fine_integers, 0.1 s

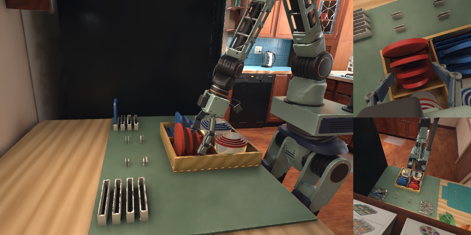R 496 82 70, 34 0 -94, 0 -100 0, 118. Base. Camera 718 786 408, -20 -93 -32, -98 19 4
49556,8179,7019,30924,6,5366,11833,0,0,0

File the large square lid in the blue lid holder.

49656,8173,7619,30925,7,5371,11835,2,-2,0
